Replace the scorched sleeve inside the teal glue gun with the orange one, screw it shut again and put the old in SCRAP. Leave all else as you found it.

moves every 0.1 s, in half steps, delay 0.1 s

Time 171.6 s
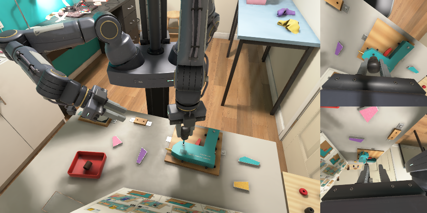C544 R467617359578562504495500600030e366575411 L518631347501600497600499504031e523511398

L504502501500618500500
L504502501500618500500
L504502501500620500500e552508485
L504502501500616500500
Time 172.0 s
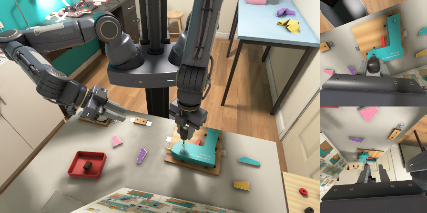C544 R467617359578562504495500600030e366575411 L519631347499600497569499427031e536511395

L503502500500616500500
L502502501500618500500
L502502501500618500500
L502502501499618502500
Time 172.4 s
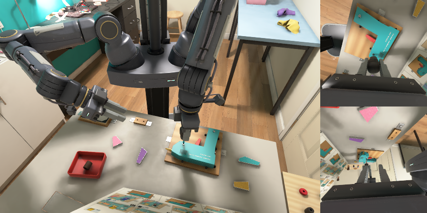C544 R467617359578562504495500600030e366575411 L519631347497600500491499400031e546513392

L502502501499616502500
L502502501499616502500
L502502501498618499500e530522488
L502502501498618499500
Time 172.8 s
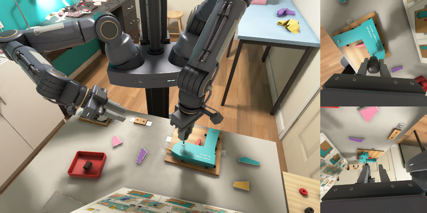C544 R467617359578562504495500600030e366575411 L518631347497600502420499440031e555517389

L500502503500618500500
L502502501500616500500
L500500503500608500500
L500494503500570500500
